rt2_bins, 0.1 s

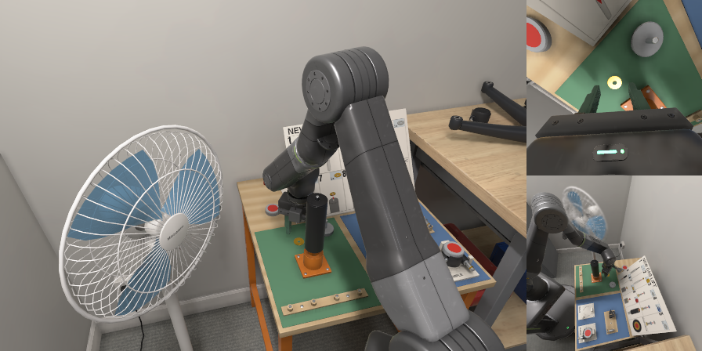R 423 -343 39, 0 0 -100, -100 -4 0, 52. Base. Camera 167 347 765, 38 -72 -58, -89 -45 -3

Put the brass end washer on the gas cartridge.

0 127 128 123 128 128 128 135 128 128 128
